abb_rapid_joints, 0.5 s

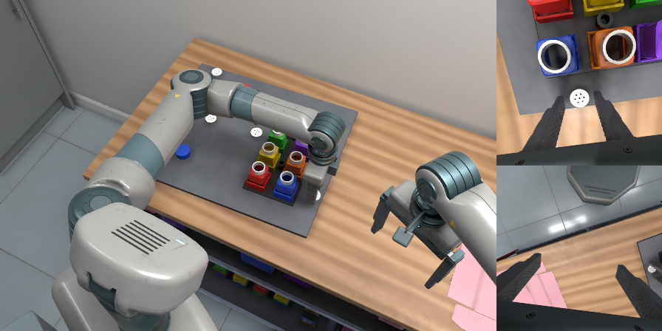R joints 112 32 -90 112 -68 94 -99, 509 -116 1098, 0 0 -100, 0 100 0, 128. L joints 73 39 -78 106 78 -95 6, 582 190 844, 0 0 -100, 87 50 0, 50. Torso joints 663. Base. Camera 68 -253 1958, 31 46 -83, 81 -59 -2
T_ROB_R: MoveAbsJ [112.4,32.4,-89.8,112.3,-67.9,94.0,-99.2], vmax, fine, tool0;
T_ROB_R: g_MoveTo 128.0;
T_ROB_L: MoveAbsJ [73.2,38.8,-77.9,106.5,77.8,-95.1,5.7], vmax, fine, tool0;
T_ROB_L: g_MoveTo 50.0;
Set_torso [662.9];
Set_base [0.0,0.0,0.0];

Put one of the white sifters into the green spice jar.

T_ROB_L: MoveAbsJ [72.2,38.6,-78.3,106.0,76.7,-94.2,5.4], vmax, fine, tool0;
